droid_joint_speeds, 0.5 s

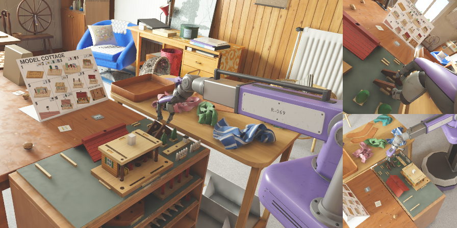R joints -13 81 136 10 -45 -17, 739 193 105, 0 0 -100, 91 42 0, 29, tips 15 25 122, 24 70 123, 6 69 123, -9 31 78, -19 32 70. Torso joints 653. Base. Camera -299 714 692, 80 -42 -43, -42 -90 10

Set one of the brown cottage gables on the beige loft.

[0.00, -0.01, 0.002, 0.01, 0.01, -0.01, 0.77, 0.000, 0.009, 0.000, 0.000, -0.013, 0.000, 0.000, -0.008, -0.002, 0.000, 0.000, 0.000, 0.000, 0.000, 0.000, 0.000, 0.000, 0.000, 0.000]
